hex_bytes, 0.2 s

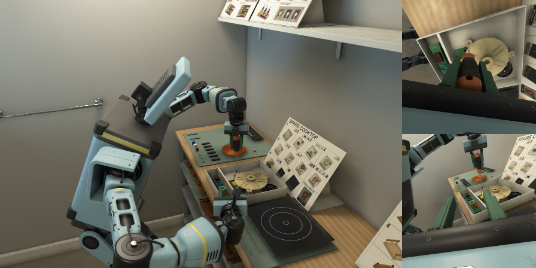R 76 650 917, 4 1 100, 100 -1 -4, 50. L 144 667 1294, 1 100 0, 98 -1 -21, 33. Base. Camera 855, -2 42 91, 100 4 0

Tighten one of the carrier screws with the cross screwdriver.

8008008008008008008B07FF8177FD7FB7FDDB0FF9800800800
